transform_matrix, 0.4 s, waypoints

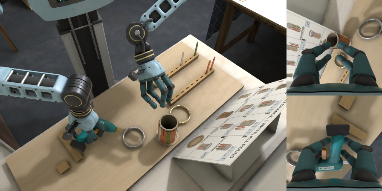R 502 -150 76, 4 -13 -99, -73 -68 6, 30, tips 19 -17 131, 19 29 131, -19 26 131, -19 -38 131. L 546 103 160, 73 1 -68, -57 -55 -61, 14, tips 18 15 131, 19 -15 131, -19 -15 131, -19 16 131. Base. Camera 893 -107 777, -52 23 -82, 43 90 -3
right matrix: 0.680 -0.732 0.038 0.502 -0.723 -0.678 -0.131 -0.150 0.121 0.062 -0.991 0.076; gripper: 0.030; thumb: 0.019 -0.017 0.131; index: 0.019 0.029 0.131; middle: -0.019 0.026 0.131; ring: -0.019 -0.038 0.131
left matrix: 0.383 -0.567 0.729 0.546 -0.834 -0.551 0.009 0.103 0.397 -0.612 -0.684 0.160; gripper: 0.014; thumb: 0.018 0.015 0.131; index: 0.019 -0.015 0.131; middle: -0.019 -0.015 0.131; ring: -0.019 0.016 0.131
base: 0.000 0.000 0.000

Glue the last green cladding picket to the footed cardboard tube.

right matrix: 0.661 -0.750 0.037 0.501 -0.740 -0.659 -0.136 -0.130 0.126 0.063 -0.990 0.080; gripper: 0.015; thumb: 0.018 -0.012 0.129; index: 0.021 0.023 0.130; middle: -0.016 0.018 0.130; ring: -0.019 -0.032 0.130
left matrix: 0.298 -0.814 0.499 0.448 -0.839 -0.472 -0.270 0.231 0.455 -0.338 -0.824 0.158; thumb: 0.018 0.016 0.131; middle: -0.019 -0.016 0.131
